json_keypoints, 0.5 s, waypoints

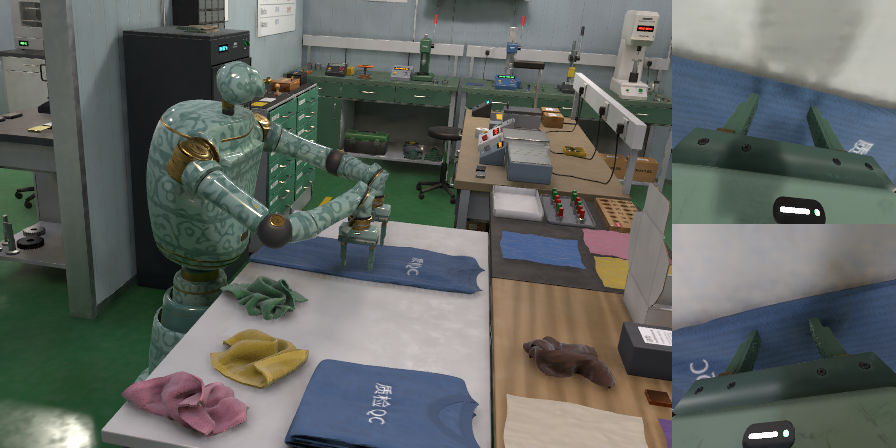R 545 -91 837, 0 1 -100, -100 0 0, 69. L 542 118 839, -1 0 -100, 100 0 -1, 68. Base. Camera 889 -1843 1599, -22 92 -34, 97 25 5
{"right": {"points": [545.6, -92.5, 956.8, 589.5, -91.3, 836.6, 500.7, -91.4, 837.0]}, "left": {"points": [543.3, 117.9, 958.6, 586.1, 117.6, 838.2, 498.0, 117.6, 839.1]}, "base": [0.0, 0.0, 0.000]}

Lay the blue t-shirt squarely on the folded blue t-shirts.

{"right": {"points": [545.5, -92.9, 940.0, 589.7, -91.7, 820.0, 500.9, -91.7, 820.1]}, "left": {"points": [542.8, 117.7, 938.9, 586.2, 117.1, 818.6, 498.0, 117.1, 819.1]}, "base": [0.0, -0.1, 0.000]}
